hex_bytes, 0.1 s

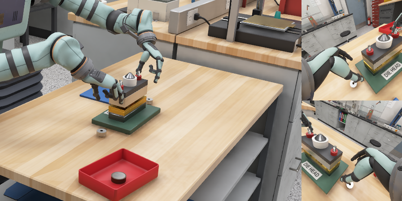R -75 517 1261, 16 90 41, 95 -3 -31, 37, tips 13 5 105, 13 73 106, 5 36 62. L 29 518 1468, -24 89 -39, -83 2 56, 39, tips 13 -4 106, 13 -73 106, 5 -37 63. Base. Camera 619, 3 38 93, 100 -8 0

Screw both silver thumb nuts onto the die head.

7D37FA80582576F76798B7FF7F48028008008008008008007D58068017D776E87F9288027DF800800800800800800800800800800
